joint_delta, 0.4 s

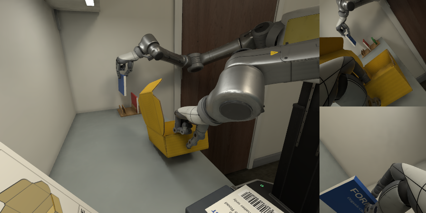R joints 45 52 -29 86 25 -67 22, 807 -471 220, 24 -36 -90, 97 6 23, 0, tips 17 38 134, 18 60 135, 7 48 68, -11 47 60. L joints 72 49 -78 89 119 -36 -51, 691 75 93, 10 -21 -97, -10 97 -22, 2, tips 17 -40 133, 18 -67 134, 7 -49 68, -11 -46 60. Torso joints 764. Base. Camera 892 441 343, -30 -90 -32, -95 32 -2

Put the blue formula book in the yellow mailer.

R400488505712360409638500t502516494i502484493m500500500r500500500 L470537521515549572594516t498513500i500491501m500501511r500502509 B500500500
